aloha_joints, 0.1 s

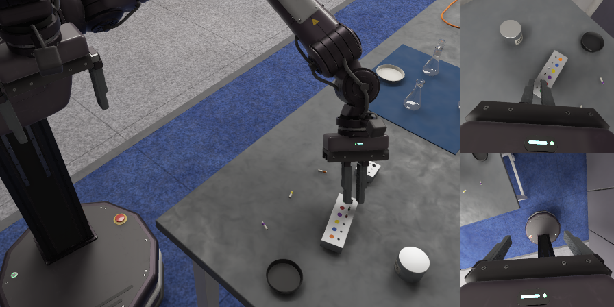R joints 148 3 -102 89 -84 58 173, 373 51 294, 0 0 -100, 0 -100 0, 110. L joints -44 120 13 79 -19 33 90, 606 466 42, 48 -31 -82, -54 -84 0, 14. Torso joints 639. Camera 896 -31 715, -56 40 -72, 58 81 0
[-0.766, 2.098, 0.234, 1.384, -0.336, 0.580, 1.570, 0.12, 2.584, 0.048, -1.786, 1.550, -1.464, 1.012, 3.014, 1.00, 0.639]

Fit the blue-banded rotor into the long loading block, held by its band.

[-0.775, 2.093, 0.235, 1.386, -0.329, 0.572, 1.568, 0.12, 2.584, 0.048, -1.785, 1.551, -1.464, 1.012, 3.014, 1.00, 0.639]
